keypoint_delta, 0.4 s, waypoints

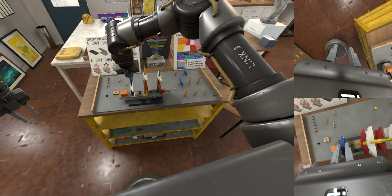R -96 417 522, -2 88 48, 99 -5 13, 13. L -530 453 274, 12 99 -8, 55 1 84, 35. Base. Camera 1454, 0 76 64, 100 0 0

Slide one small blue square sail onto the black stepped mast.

R500511499512500502486501499 L500500500 B500500500
